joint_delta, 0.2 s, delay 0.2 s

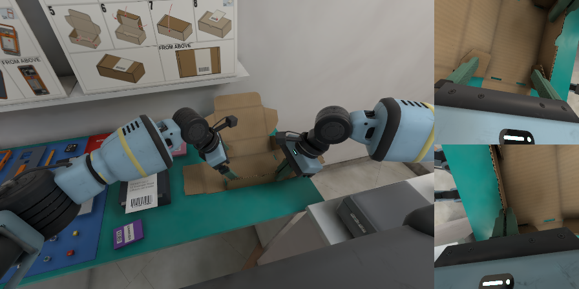R joints 112 68 -102 118 94 -60 -42, 426 -262 41, 2 36 -93, 100 -3 1, 3. L joints 95 6 -78 79 78 -65 -22, 506 -131 42, 0 -51 -86, -100 0 0, 108. Torso joints 402. Base. Head -13 49. Camera 191 -17 504, 64 -15 -75, -22 -97 0

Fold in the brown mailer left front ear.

R497498499495504500492498 L565486481519506389561488 B500500500
